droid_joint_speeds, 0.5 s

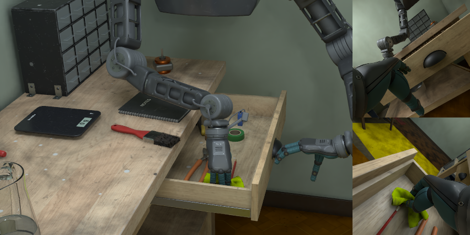R joints 28 -1 -73 76 6 -71 57, 395 139 754, -19 -6 -98, 94 28 -20, 0, tips 19 42 123, 24 55 127, 7 52 125, -13 49 122. L joints -19 34 7 81 102 -90 -114, 279 330 766, 1 -48 -87, -1 87 -48, 96, tips 15 12 123, 21 -106 124, 4 -106 125, -13 -107 122. Torso joints 507. Camera 1731 454 1637, -85 -29 -44, -30 95 -4

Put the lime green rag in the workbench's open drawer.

[0.01, 0.02, 0.02, 0.13, 0.02, -0.11, -0.02, 0.47, -0.010, -0.105, 0.029, 0.002, 0.084, 0.015, -0.002, 0.062, 0.008, 0.003, 0.045, -0.002, 0.13, -0.07, -0.10, -0.28, -0.07, 0.01, -0.18, 0.00, 0.000, 0.000, 0.000, 0.000, 0.000, 0.000, 0.000, 0.000, 0.000, 0.000, 0.000, 0.000, 0.000]
